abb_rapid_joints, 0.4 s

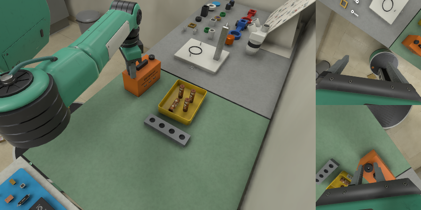R joints 95 18 -94 105 -86 86 -128, 499 17 109, 0 0 -100, -58 82 0, 30. L joints 119 70 -93 109 108 -109 42, 479 403 305, 0 0 -100, 0 -100 0, 110. Torso joints 532. Camera 686 -494 582, -10 62 -78, 98 19 3
T_ROB_R: MoveAbsJ [94.8,17.6,-94.3,104.8,-86.2,86.1,-128.5], vmax, fine, tool0;
T_ROB_R: g_MoveTo 30.4;
T_ROB_L: MoveAbsJ [119.4,70.4,-93.2,109.5,108.1,-109.3,42.0], vmax, fine, tool0;
T_ROB_L: g_MoveTo 110.0;
Set_torso [531.6];

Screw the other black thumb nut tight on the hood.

T_ROB_R: MoveAbsJ [94.2,17.4,-93.5,104.4,-86.5,87.1,-152.4], vmax, fine, tool0;
T_ROB_R: g_MoveTo 26.4;
